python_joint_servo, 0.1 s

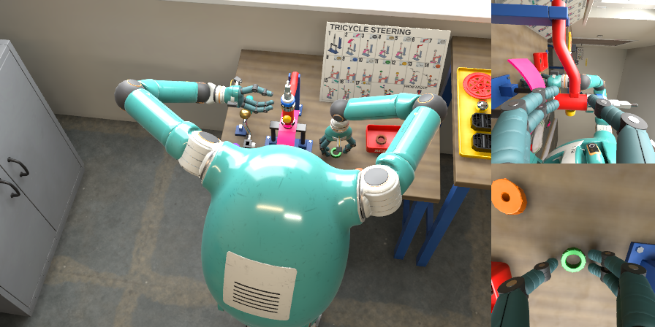R joints 107 44 -103 101 79 -60 -23, 455 -78 20, 0 0 -100, -28 96 0, 44, tips 0 -32 146, 12 30 147, -12 30 147. L joints 75 84 -83 101 23 54 -139, 468 166 218, 13 -99 -2, -1 -2 100, 42, tips 0 30 146, 12 -29 147, -12 -29 147. Torso joints 367. Base. Camera -630 -194 1704, 48 21 -85, 29 -95 -7
right.servo_j([1.867, 0.775, -1.795, 1.763, 1.387, -1.044, -0.394])
right.gripper.move(0.044)
right.move_thumb(0.000, -0.032, 0.146)
right.move_index(0.012, 0.030, 0.147)
right.move_middle(-0.012, 0.030, 0.147)
left.servo_j([1.313, 1.473, -1.456, 1.761, 0.394, 0.947, -2.429])
left.gripper.move(0.042)
left.move_thumb(0.000, 0.030, 0.146)
left.move_index(0.012, -0.029, 0.147)
left.move_middle(-0.012, -0.029, 0.147)
torso.move(0.367)
base.move(0.000, 0.000, 0.000)

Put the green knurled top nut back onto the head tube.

right.servo_j([1.862, 0.768, -1.799, 1.760, 1.372, -1.043, -0.375])
right.gripper.move(0.032)
right.move_thumb(0.000, -0.026, 0.146)
right.move_index(0.012, 0.024, 0.147)
right.move_middle(-0.012, 0.024, 0.147)
left.move_index(0.012, -0.028, 0.147)
